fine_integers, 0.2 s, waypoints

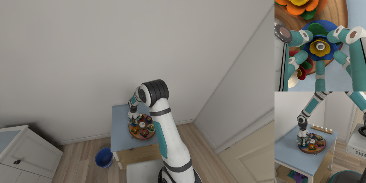R 559 143 65, 0 0 -100, 94 35 0, 49, tips 0 -32 147, 30 -9 147, 19 26 147, -19 26 147, -29 -9 147. Base. Camera 28 177 873, 77 -10 -63, -13 -99 0
55916,14339,6488,17882,25829,8,4864,0,-3244,14653,2975,-943,14672,1884,2587,14659,-1909,2632,14659,-2937,-936,14707,0,0,0

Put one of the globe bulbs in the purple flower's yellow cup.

55991,14326,6583,17883,25829,8,4628,0,-3195,14663,2958,-927,14675,1810,2477,14660,-1807,2532,14662,-2927,-947,14705,-1,5,0
